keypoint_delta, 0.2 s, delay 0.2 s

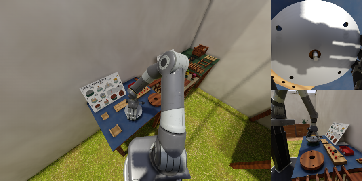R -24 829 454, -2 100 -8, -18 -9 -98, 152, tips 0 -105 167, 30 90 178, 0 95 175, -30 90 178. Base. Camera 1703, 0 75 66, 100 0 0

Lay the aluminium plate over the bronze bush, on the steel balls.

R500505500t500523510i500483505m500490504r500480506
